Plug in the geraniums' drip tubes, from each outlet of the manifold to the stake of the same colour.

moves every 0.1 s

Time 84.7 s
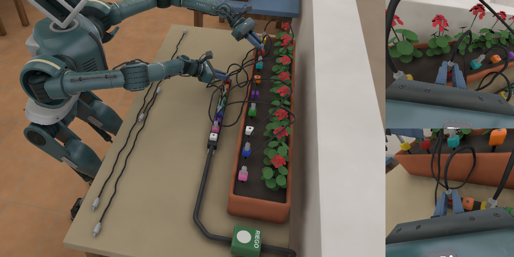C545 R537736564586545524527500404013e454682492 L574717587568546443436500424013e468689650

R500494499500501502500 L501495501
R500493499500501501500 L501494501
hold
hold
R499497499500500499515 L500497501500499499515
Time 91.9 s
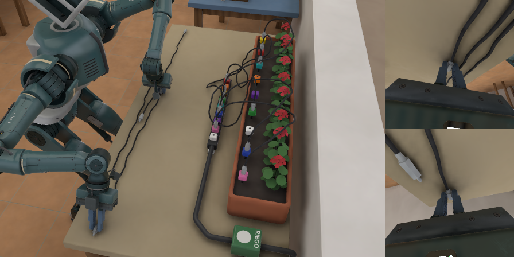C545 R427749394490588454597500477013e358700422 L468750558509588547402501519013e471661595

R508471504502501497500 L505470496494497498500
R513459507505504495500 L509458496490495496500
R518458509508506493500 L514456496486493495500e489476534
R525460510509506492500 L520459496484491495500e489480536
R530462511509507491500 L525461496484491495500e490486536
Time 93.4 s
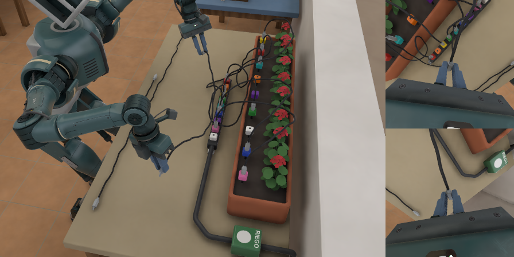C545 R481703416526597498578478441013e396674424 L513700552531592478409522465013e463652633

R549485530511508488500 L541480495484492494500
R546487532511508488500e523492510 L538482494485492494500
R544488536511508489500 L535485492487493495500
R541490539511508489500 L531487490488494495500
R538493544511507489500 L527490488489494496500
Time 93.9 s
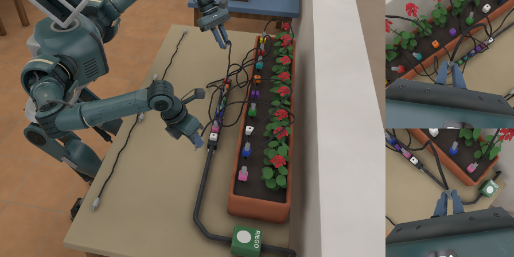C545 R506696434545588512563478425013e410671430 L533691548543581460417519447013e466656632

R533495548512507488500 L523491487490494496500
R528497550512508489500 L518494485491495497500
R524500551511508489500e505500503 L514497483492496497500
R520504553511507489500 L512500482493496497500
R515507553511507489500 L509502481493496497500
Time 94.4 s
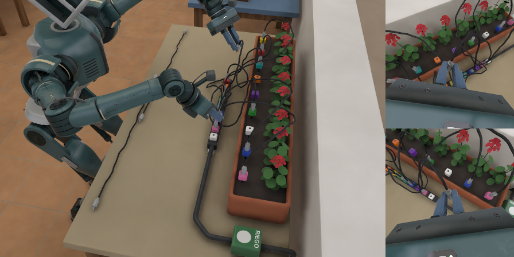C545 R521695461565573521547483414013e414672432 L542688540552571452423514438013e469659627

R511511552511508490500 L508504480492496497500e502500491
R508515552511508490500 L507507478491496497500
R505520550511507490500 L510509476491495496500
R502525546511507490500 L513512475490494496500
R500532541510507491500 L517516475488494496500
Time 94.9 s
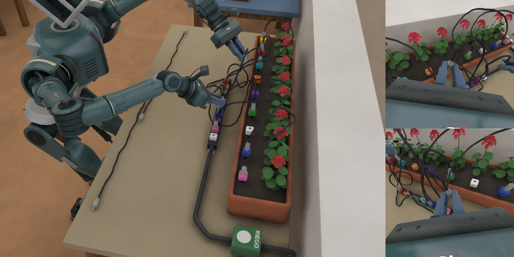C545 R525704488580555523532493406013e418674434 L548692528561559447430508429013e471660619

R498538537509506492500 L520521476487494496500
R498540525506503495500 L521526480490495497500
R498539516503501497500 L519529484495497498500
R499533508e507522502 L516527491
R499526503e503513501 L512523495499499499500
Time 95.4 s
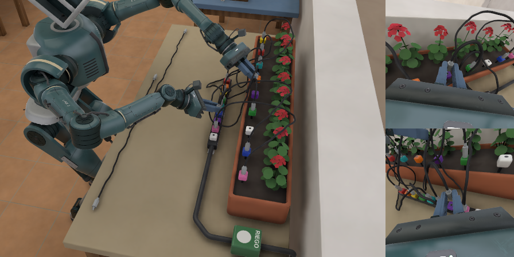C545 R524724501586546524527499404013e425688435 L558706518567548444435501424013e475668609

R500514500e501507500 L506512498e502506494
L501504499500500500500
hold
L500501501
R500500500
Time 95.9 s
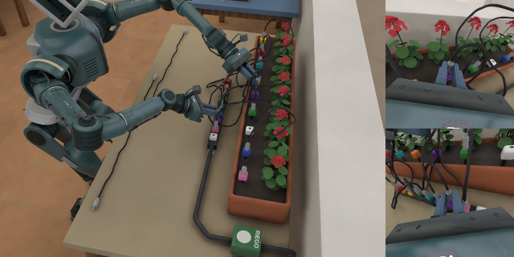C545 R524728501586546524527499404013e425690435 L559709517568547443436501424013e476670607

hold
R500501501 L500502499
R500506504 L499507497498500498500
R500510505 L498510495498500497500
R500509503 L498510497
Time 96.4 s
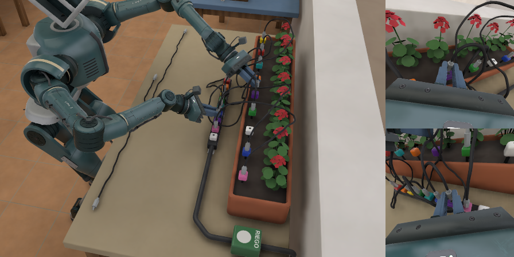C545 R524730502586546523527499404013e426692436 L559712517569545443436501423013e476671607

R500508501 L499507499
R500506500 L499506500
R500508500 L500507500
R499511500 L500511500500500501500
R500512499 L501512501
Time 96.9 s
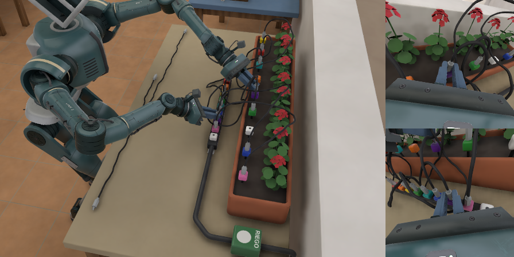C545 R524733502586545524527499404013e426695436 L558715516569544442436500424013e477674607

R500511499500500502500
L501509500
hold
R500509499
R500512499499501503500 L501512500502500502500
R500518499499501504500 L501519500503500503500e500502494
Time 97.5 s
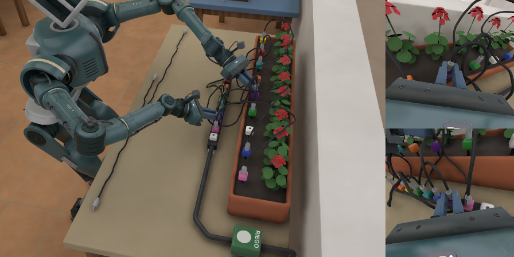C545 R524734502586544524527499404013e426696436 L558715516569544442435500424013e477674608

R500525499e503504503 L501526500e501506494
R500531499 L502533501e503513497
R500534499499500506500 L502535501503499504500e503513497
R500534499498500511500 L502534501506499508500e500502490
R500530499498500512500 L502534501507499509500e499499488
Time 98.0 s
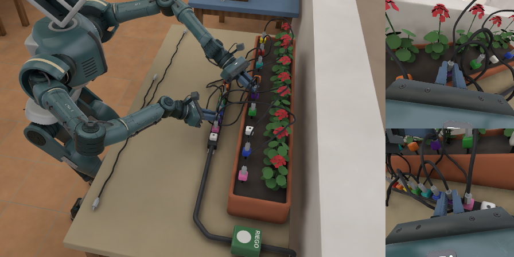C545 R524736502587544523527498404013e427696437 L558717516569544442435500424013e478676606

R499530499499500508500 L501534501505500506500
R499524499500500505500 L501527501503500503500
R499513499500500504500 L501514501502499502500
R500504499500500503500 L501504501501499502500
R500498499 L501497501501499501500
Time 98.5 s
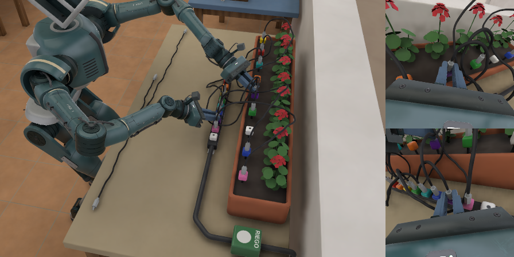C545 R524736502586544524527499404013e426697436 L558717516569544442436500424013e477675607

R500494499 L501494501
L501493501500500500500
hold
hold
R499494499
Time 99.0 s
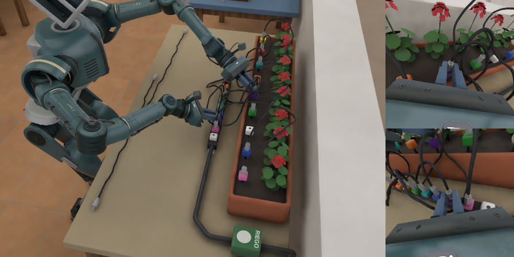C545 R524736502585547524527499404013e426695436 L558717516568546443435500424013e477674607

R499495499500501498515 L500495501499500498515
R499498499 L501499501
R499505500500500500500 L500506501
R501506500
R495498498 L495499503
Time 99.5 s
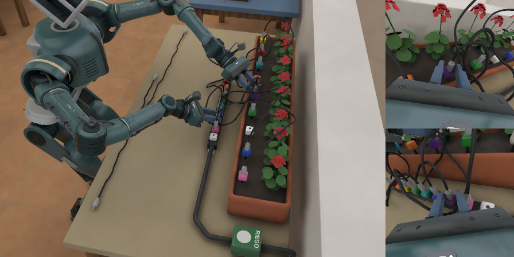C545 R524736502586546523527499404028e426696436 L559717516569544442436500424028e477675608

R484488494e487490490 L484490510e496487517
R475479488499499501500e479481485 L474484516503501501500e492478525
R471476483496498503500 L468483520508503503500e487469525
R472477479493496506500 L466486520512506504500e484465520
R473479475491494509500 L465488519514508505500
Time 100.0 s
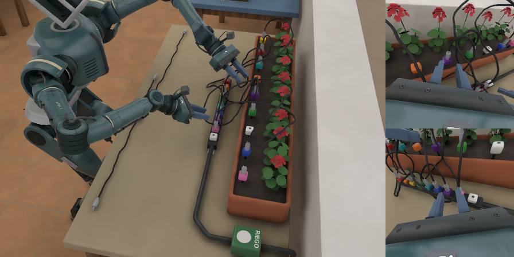C545 R512726495583551523530495405028e415685429 L546710525565552444432506427028e472663619

R473480472490492511500 L464491519516508506500
R473482470489492511500 L463494520517508507500
R473484469488492511500 L463496519517509507497
R472486467487491512500 L464498520516509506497
R471488466488491512497 L465499520516508506500
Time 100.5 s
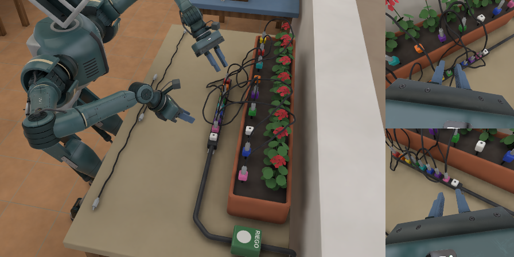C545 R497716479567571522546483413028e398676424 L527706535550573454421517441025e465653628

R471489465488491512500 L466500520516508506500
R470491464487491512500 L467500520515508506500e490490508
R470493464487491512500 L469501520515508506500e490490506
R470494464488492512500 L470502520515507506497e491492505
R469496463487492512500 L470504520514507506500e492493505
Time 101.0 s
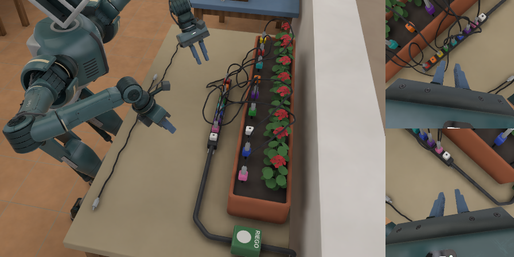C545 R480712460548587514563477426025e387677422 L509706546537588470412523458022e460649632

R469498463487492512497 L471505521514507505500
R469499464487492513500 L471505521514507505500
R468501464487492513500 L471507520514507506500
R467503464487492512500e488503499 L472509520514507506500
R467505466487492512500 L471511520515507506500
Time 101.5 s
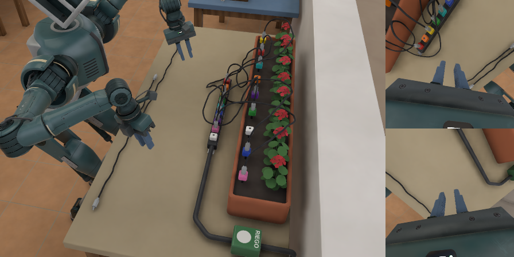C545 R463712442526596498579477442022e380679421 L494709558525596490405522476022e457646635

R467507467487492512500 L471512521515507505500
R466511468487491512500 L471515521515508506500
R465513470487491512500 L471517520515508506500e498495494
R465516473487492512500 L471520520516508506500
R466519476488492512500 L471522520516508506500
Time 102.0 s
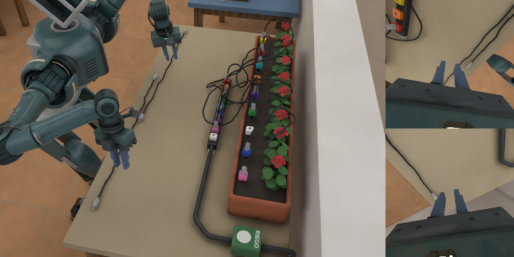C545 R445718426507597478591484461022e372687420 L478717569515598515401516496022e456643632

R467522479488492511500 L473525518516508506500
R468524482488492511500 L474527517516508506500
R471527486489493511500 L475528515516507506500
R473528491489493510500 L476529514516507506500e511503470
R476526494492494508500 L479527512513506505500e510505472
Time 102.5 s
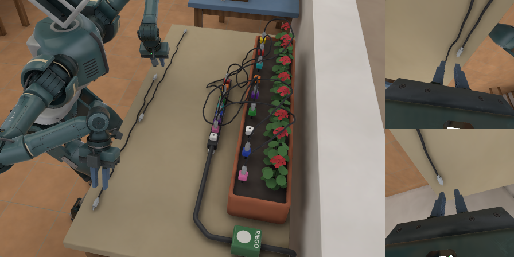C545 R428731417493590458597497476022e361697421 L464732578509591542401504513022e461645621

R481522497496497504500 L484522509507504503500e508506482
R488516499 L489516506e505505491
R495507499499500500500e495501502 L495508502
R499502500e499496500
hold
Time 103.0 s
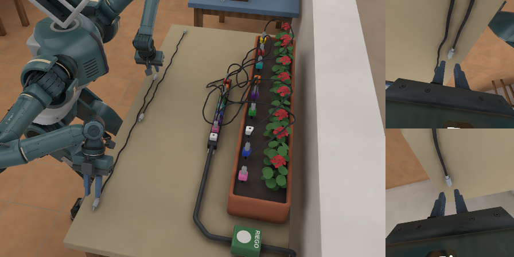C545 R422738416491588453598499479022e356701423 L459739580508588547401501517022e463646616

hold
L500500500501500500500
hold
L500500500
R500505500 L500505501500501500500
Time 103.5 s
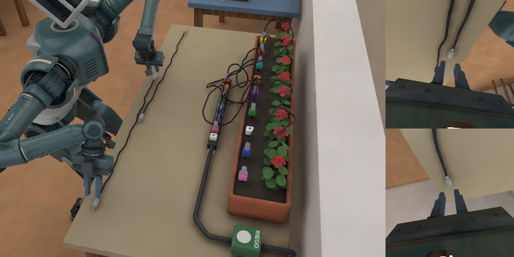C545 R422738416491588454598499479022e356700423 L459739580508588548401500517022e463646615

R500515499500501500500 L500515502500503500500
R500522499 L500522502500504501500
R500523500 L501523501
R500519500 L500519500
R500513500 L500512500
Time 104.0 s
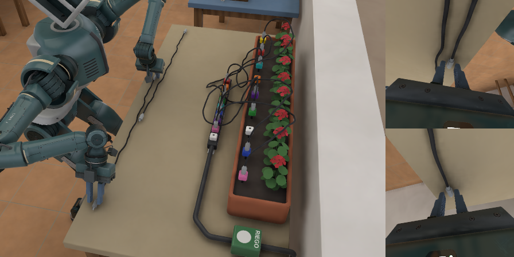C545 R423748416490588454598499478022e355700423 L459749581510588547402499521022e467652612

R500507500 L500507500
R500503501
R500503501 L500503499
hold
R500503501501500500478 L500503499499500500478
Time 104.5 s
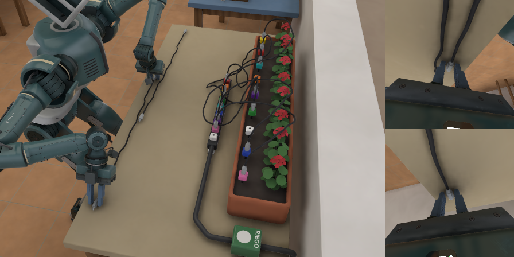C545 R423749416490588453598499478022e356700423 L459750581510587548402500521022e468653611

hold
hold
hold
R503501500 L501501499
R504489501502501499500 L503489498498499500500
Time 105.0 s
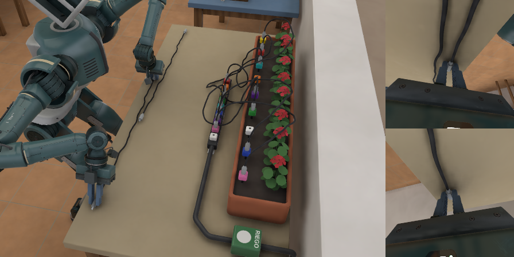C545 R422749416490588453597499478013e356700423 L459750581510588547402500521013e468653611

R507472502503502497500 L505473495496499499500
R513458504506504493500 L510460492492496497500e482478527
R520454505510507491500 L517456490489494496500e479480533
R529455504512508490500 L525457488487493495500
R535458503511508489500 L530461488486492495500
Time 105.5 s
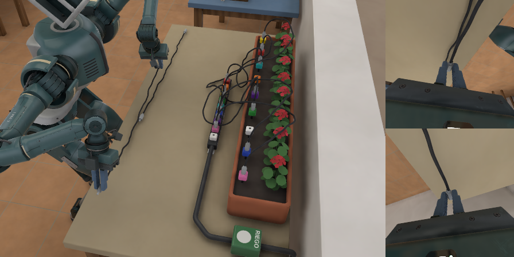C545 R431729418498594467594491468013e362696421 L467731576512594533401508512013e459644626

R539462503511509489500 L534465486486492495500
R542464503512509488500 L538468485486492495500
R545468502512508488500 L541471484486493495500e497501511
R547471502512508488500 L542474483485493495500e499502507
R548473503511509488500 L543476482485492495500
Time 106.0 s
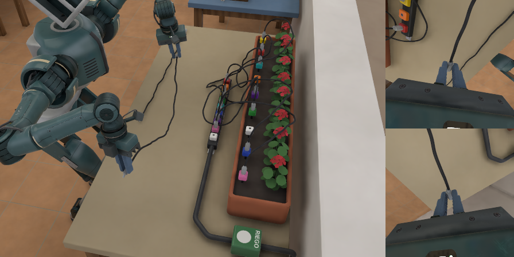C545 R454710419515598488585481451013e377684420 L487714568517598509402518494013e456645634

R549475504511509488500 L543478481486492495500
R550477505512508488500 L544480479486492494500
R551478505512508488500 L544482478486493494500
R552479507512509488500e529485509 L544483476485493494500e508505489
R551481509511509488500e527485510 L542485474485492495500
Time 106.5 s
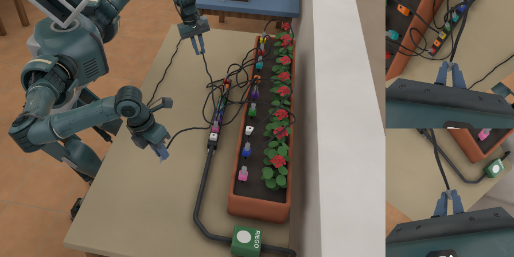C545 R481697422535594506571478433013e393675423 L511703557526595487406523475013e460648631

R550482511511508488500e528490510 L540486470485492495500
R551483514512508488500 L538486465485492494500
R549486519512508488500 L533489460485492494500
R548487524512509488500 L529490454484492494500
R543490529511509488500 L521493448484492494500
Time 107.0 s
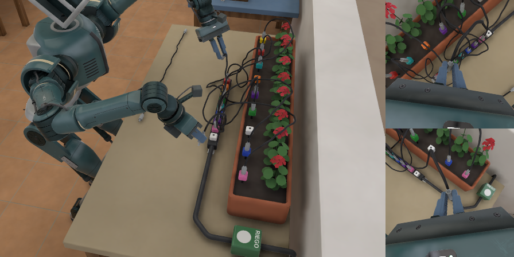C545 R508689431556581518555481419013e409672429 L530696537539586466413521455013e466652619

R538494533511508489500 L512497445484492494500
R532498536511507489500 L502502443484492494500
R527501537510507490500 L496507445484492495500
R522504536509506491500 L490512447485492495500e494494467
R521506535509506491500e504503502 L485516449485492495500e489489463
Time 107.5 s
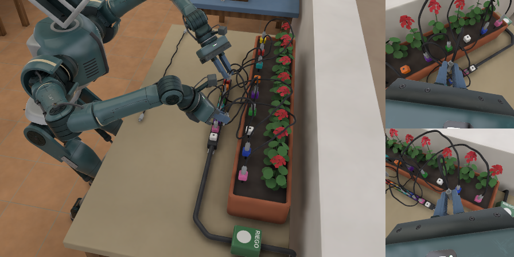C545 R525688450572565523540488409013e414674431 L531698508553569451424514437013e467652602

R522509533509506491500e507503503 L483521454485492495500e488492463
R524511530509506491500e510505505 L483526460486492496500e495505467
R525515524508505492500 L485531467487493496500e505519476
R526517519508505492500 L486534473487494496500
R526521514506504494500 L488536479490495497500
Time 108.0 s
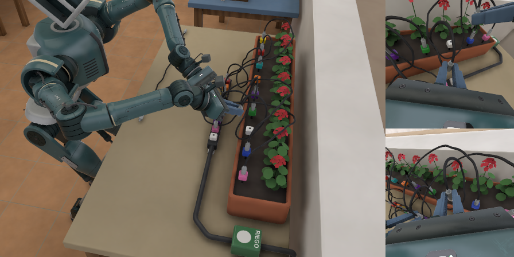C545 R538694465584549524529498404013e420677434 L523713488566551444434503425013e466657586

R525526509 L491538485
R520527504 L495536490498499499500e507525488
R514525501 L498529496
R508517499 L499519499
L500508500
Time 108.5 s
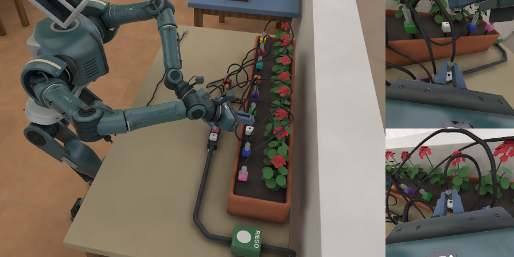C545 R548707467585546524527499404013e428683438 L520729483568546443436500424013e470669581

R501501499
hold
hold
hold
hold
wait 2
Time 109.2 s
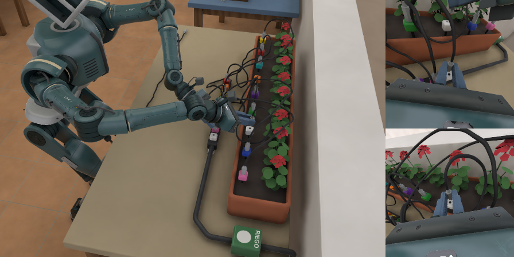C545 R548707467585547524527499404013e428684439 L520730483568546443436500424013e470670581

R499505504500500499500 L499505498
R499510507 L497509496
R500511505 L497510496
R500508502 L499508498
R500506500 L500507500
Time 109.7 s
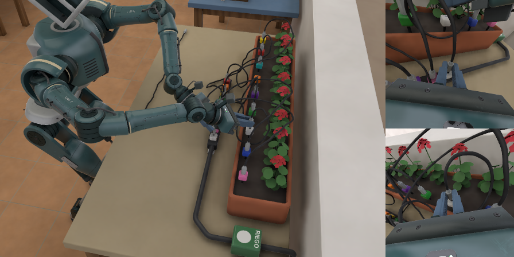C545 R548711469586546524527499404013e428685438 L519733482568546443436500423013e471673580

R500507500 L500507500
R500510500 L500509500
R499513500500500501500 L500512500501500501500
L501512501e499502496
R500512500 Le498500495
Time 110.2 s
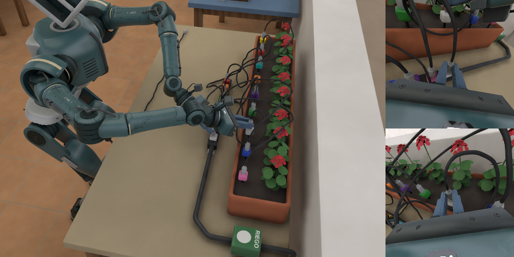C545 R548713469587544524527499404013e428686438 L519735482568546443435500424013e471675579

hold
hold
hold
R500517500499500504500 L501516501502500503500
R500525500499500505500 L501522501503500503500e504515499
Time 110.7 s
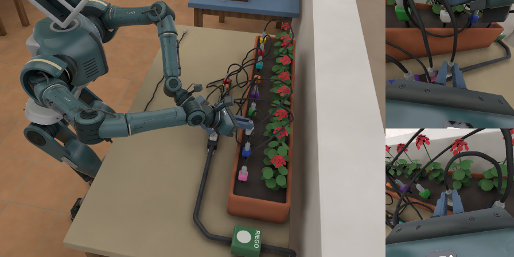C545 R548713469587544524527499404013e428686438 L519736482568545442435500424013e471675579

R500532500 L501528501e506523501
R500538500 L502533501
R500539499499499510500 L502534501505500507500
R500537499498499514500 L501529501507500509500
R500534500498500512500 L501529501506500507500
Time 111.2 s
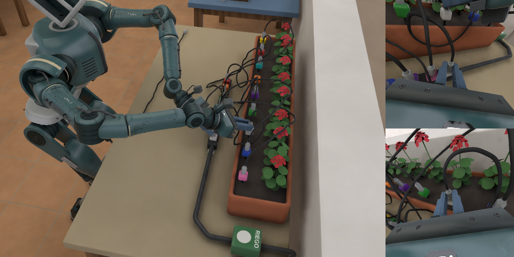C545 R548715469587544524527499404013e429688439 L519737482568545443435500424013e473679580

R499532500499500507500 L501527501504500505500
R500521500499499504500 L501517501503500503500
R500508500500499504500 L501506501502499502500
R500501499500500503500 L501499501501499502500
R500496500 L501494501501500501500e498490500
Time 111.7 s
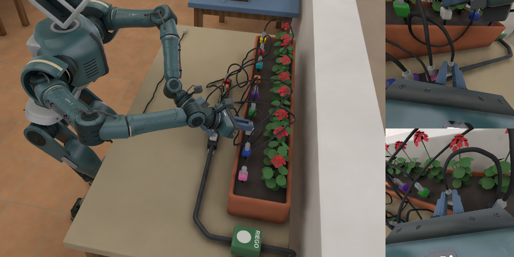C545 R548715469586545524527499404013e428687438 L519737482568546443436500424013e473679581

R499494500 L501493501
R499494500500500500500
hold
hold
R499497500500500499515 L501497501499499499515
